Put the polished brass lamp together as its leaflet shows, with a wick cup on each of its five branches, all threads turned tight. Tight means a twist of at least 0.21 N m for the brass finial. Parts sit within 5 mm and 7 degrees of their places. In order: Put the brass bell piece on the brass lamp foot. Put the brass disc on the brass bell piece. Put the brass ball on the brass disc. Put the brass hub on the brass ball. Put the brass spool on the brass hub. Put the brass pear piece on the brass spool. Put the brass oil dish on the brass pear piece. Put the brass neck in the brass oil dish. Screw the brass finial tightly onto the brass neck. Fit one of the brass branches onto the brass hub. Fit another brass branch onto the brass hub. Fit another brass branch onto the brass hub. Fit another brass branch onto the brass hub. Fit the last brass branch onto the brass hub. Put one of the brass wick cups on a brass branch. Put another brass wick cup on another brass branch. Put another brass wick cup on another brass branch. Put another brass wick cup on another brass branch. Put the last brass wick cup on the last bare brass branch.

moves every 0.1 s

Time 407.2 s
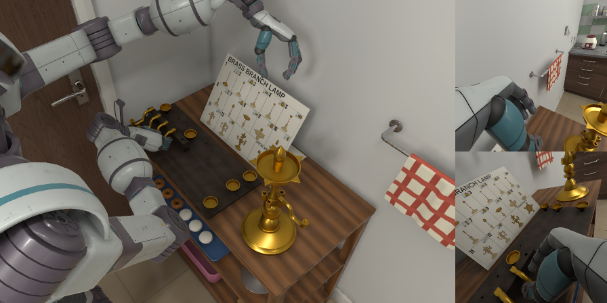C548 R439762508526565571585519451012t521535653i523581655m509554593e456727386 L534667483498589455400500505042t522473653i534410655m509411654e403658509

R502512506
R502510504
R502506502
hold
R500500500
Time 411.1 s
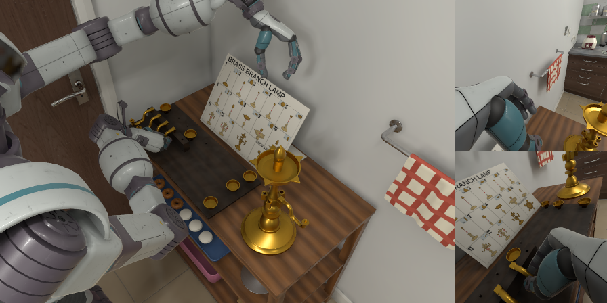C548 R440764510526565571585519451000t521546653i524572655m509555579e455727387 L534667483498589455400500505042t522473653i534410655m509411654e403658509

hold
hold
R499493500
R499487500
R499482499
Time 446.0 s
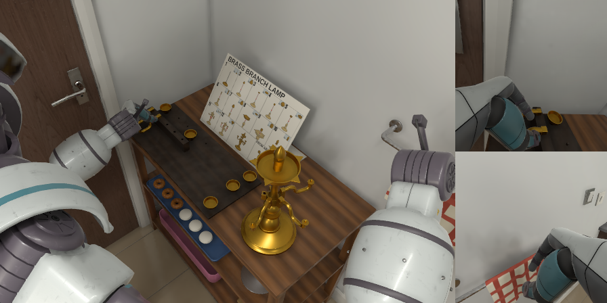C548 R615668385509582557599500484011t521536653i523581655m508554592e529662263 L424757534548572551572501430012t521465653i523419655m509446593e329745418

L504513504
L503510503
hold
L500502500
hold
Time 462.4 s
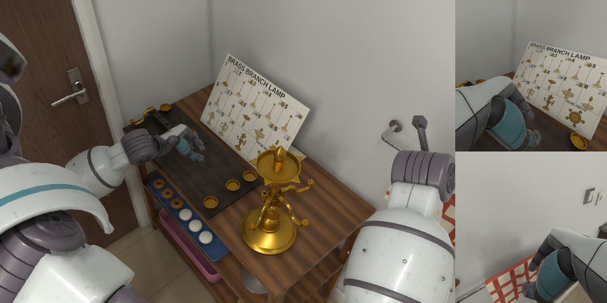C548 R615669385509582557599500484011t521536653i523581655m508554592e529662263 L474742473563577505503504400011t522464653i523420655m508446593e339748416

L473511523500481498500e490500484
L471513525500481498500e489499490
L469513528500481499500e488498499
L469511533500481498500e492498497
L467513536500481499500e496500490
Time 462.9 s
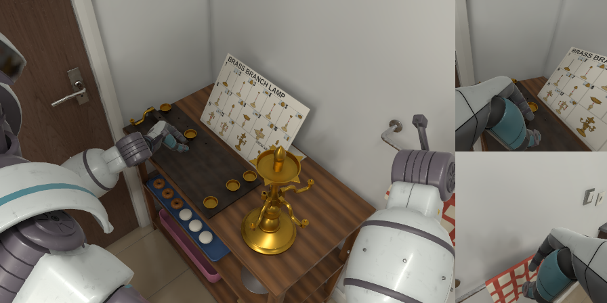C548 R615668385509582557599500484011t521536653i523581655m508554592e528662263 L458747489562574526537502407011t522464653i523420655m508446593e333747412

L466513538500482499500e498501490
L467510540501483499500e500501495
L467509542501485499500
L467507544501487499500t500501500e499500504
L468505544501488499500e498498510
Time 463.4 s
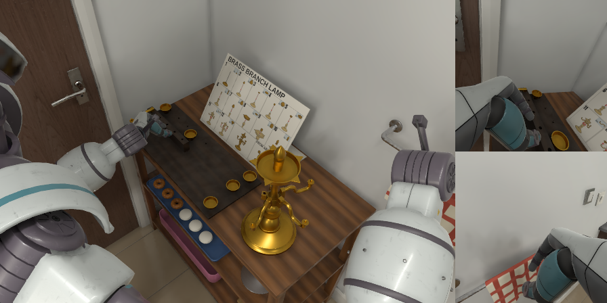C548 R615668385509582557599500484011t521536653i523581655m508554592e529662263 L439752512555572543560502420011t522464653i523420655m508446593e331747411

L468504544500490500500e497498513
L468502544500492500500e495497514
L467503544501493500500e492496516
L467501542501494500500e490495517
L467501539500495500500e488494516
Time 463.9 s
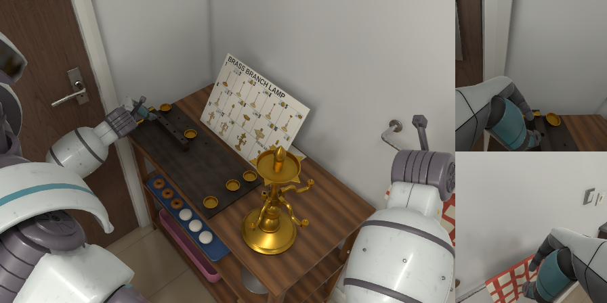C548 R615668385509582557599500484011t521536653i523581655m508554592e529662263 L421753535549572550570501429012t522465653i523420655m508446593e327745419

L474502531e489495512
L481503522501498500500e492496508
L490504510
L497501503
hold
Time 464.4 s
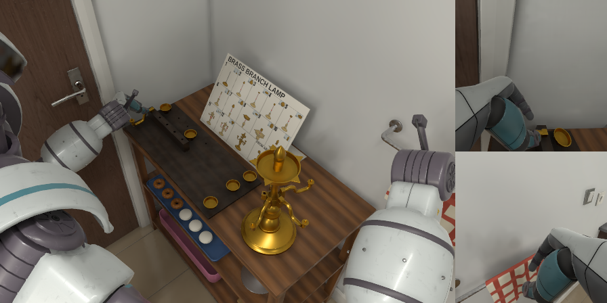C548 R615668385509582557599500484011t521536653i523581655m508554592e529662263 L414754543548571551572501430012t522465653i523420655m508446593e323743422

hold
L502505501
L504510503
L505513504499500500500
L505513504
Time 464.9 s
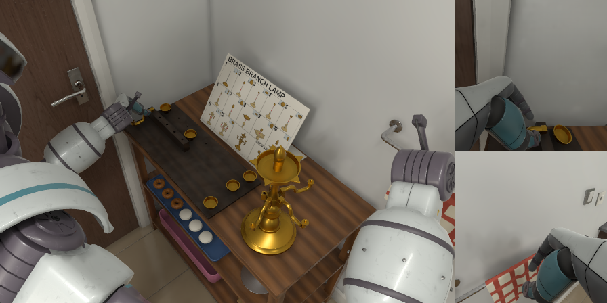C548 R615668385509582557599500484011t521536653i523581655m508554592e529662263 L416758544548572551572501430012t522465653i523420655m508446593e325744422

L504511504
L502509503
L501506501e500499501
Le498499502
hold
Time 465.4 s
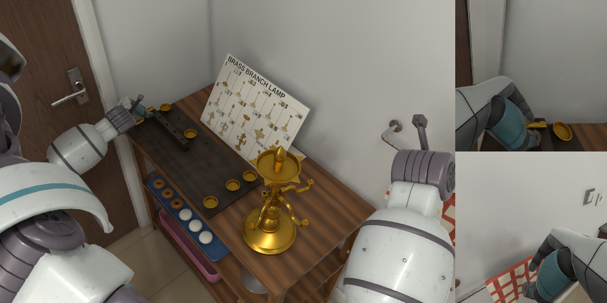C548 R615668385509582557599500484011t521536653i523581655m508554592e528662263 L417761545548572551572501430012t522465653i523420655m508446593e326744423

hold
Lt500498500i500502500
L499500501501500500500t500497499m500500499
Lt500493499i501506499m500500497
Lt499498500i500502500m500499500
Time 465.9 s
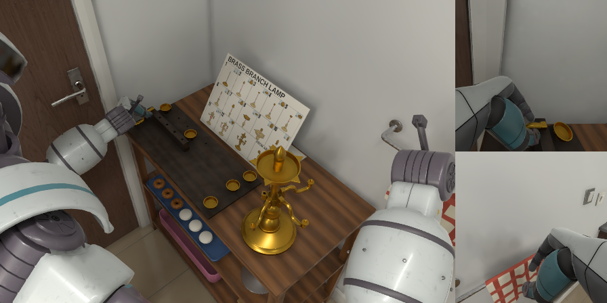C548 R615668385509582557599500484011t521536653i523581655m508554592e529662263 L416761545548571551572502430005t522460653i524424654m508446591e325744423

Lt499498500i500504500m500500501
Lt500498501
Lt500497500i500504500
Lt500496500i500504500
Lt500501500i500504500
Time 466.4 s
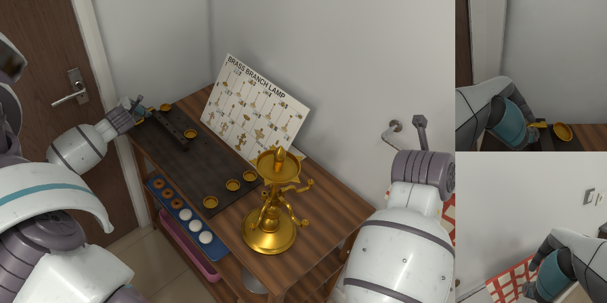C548 R615668385509582557599500484011t521536653i523581655m508554592e529662263 L416761545548571551572502430001t521458653i524428655m508446593e325744423

Lt500501500i500505500
L500500500t500497499i500502499
Lt501492498i501505498m500500497
Lt501488497i501507497m500501496
Lt501490497i501508497m500500496
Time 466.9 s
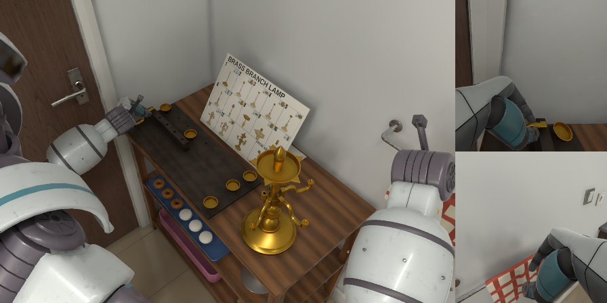C548 R615668385509582557599500484011t521536653i523581655m508554592e529662263 L417761545548571551572502430000t521457653i524429655m508446589e325744423

Lm500500496
Lt501491498m500500496
Lm500500496
hold
Lt502488497i502511497m500500496
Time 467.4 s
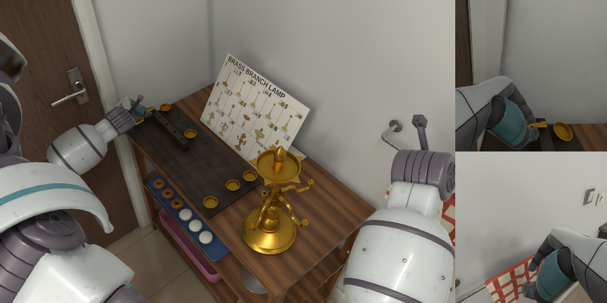C548 R615668385509582557599500484011t521536653i523581655m508554592e529662263 L417761545548571551572502430000t521457653i524429655m508446584e326744423

Lt502480493i503520493
Lt503473489i505527488m500499497
Lm500499498
L500499500t504472489i506528487m500499498
L500497499
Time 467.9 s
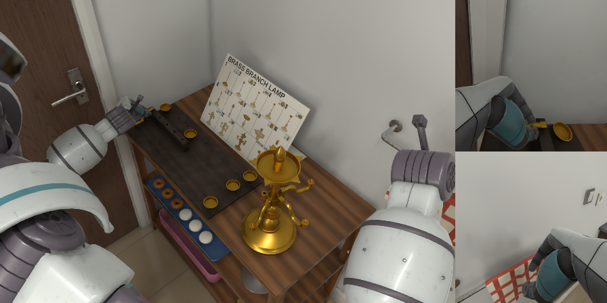C548 R615668385509582557599500484011t521536653i523581655m508554592e529662263 L417761545548571551572502430000t521456653i524430655m508445580e326744423

L499495499i505528488
L499494500
hold
hold
hold
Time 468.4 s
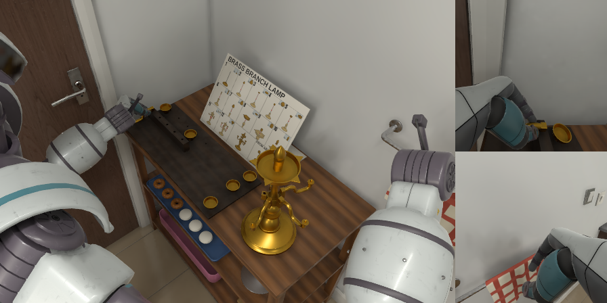C548 R615668385509582557599500484011t521536653i523581655m508554592e529662263 L416760545548571551572502430000t521456653i526431655m508445579e326744423

L500492499
L499485498
L499480498
L500481497e499498506
L509484488500501500500t507472489e501500502
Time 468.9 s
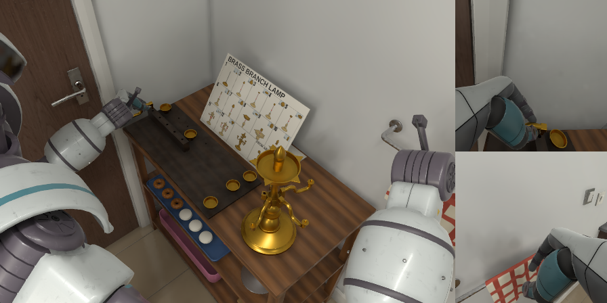C548 R615668385509582557599500484011t521536653i523581655m508554592e529662263 L417752544548571551572502430000t519455653i526431655m508445579e326744424

L519488476500503501500e505502495
L528490466499505501500e509504491
L534490460499506501500e511505490
L536491458499507501500t508471489e513506490
L537490459500508501500e513505491
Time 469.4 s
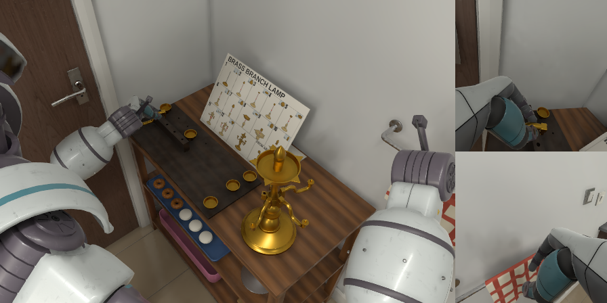C548 R615669385509582557599500484011t521536653i523581655m508554592e529662263 L433747524552572546564502423000t520455653i526431655m508445579e330746420

L537489461500508500500e514504492
L536489461499508500500e515504494
L536489460499509501500e517504495
L537488461499510501500t509472489e518504496
L538486462499510501500e518503501
